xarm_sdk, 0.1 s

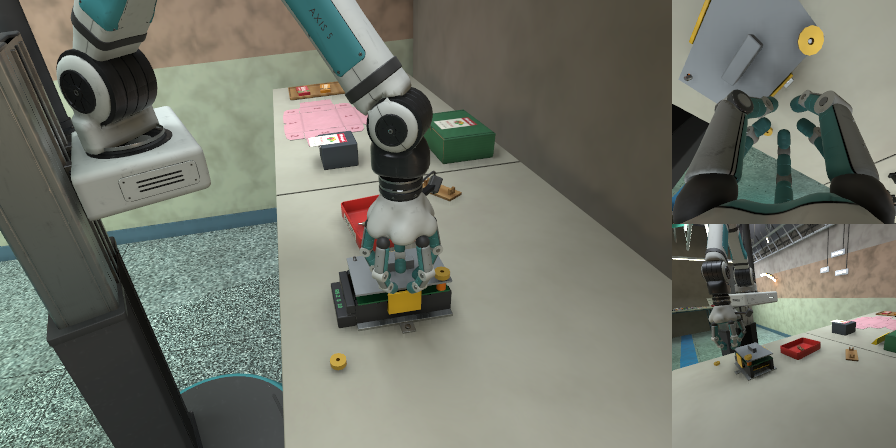R 371 -385 122, 0 0 -100, -52 -85 0, 35, tips 0 -25 147, 24 -7 146, 14 21 146, -15 21 146, -24 -8 146. Base. Camera 63 -825 555, 36 77 -52, 88 -47 -9
arm.set_servo_cartesian([370.5, -385.0, 122.1, -179.8, 0.0, -31.6])
arm.set_gripper_position(188)
arm.move_thumb(0.0, -25.1, 146.9)
arm.move_index(24.4, -7.4, 146.4)
arm.move_middle(14.4, 20.9, 146.3)
arm.move_ring(-15.2, 20.9, 146.1)
arm.move_little(-24.0, -8.4, 146.4)
base.move(0.0, 0.0, 0.0)

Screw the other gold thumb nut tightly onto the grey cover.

arm.set_servo_cartesian([341.3, -386.5, 113.2, -179.8, 0.0, -8.6])
arm.set_gripper_position(189)
arm.move_index(24.4, -7.0, 145.9)
arm.move_middle(14.4, 20.8, 146.4)
arm.move_ring(-15.1, 21.2, 146.0)
arm.move_little(-24.3, -8.8, 146.2)
base.move(-0.2, 0.0, 0.0)
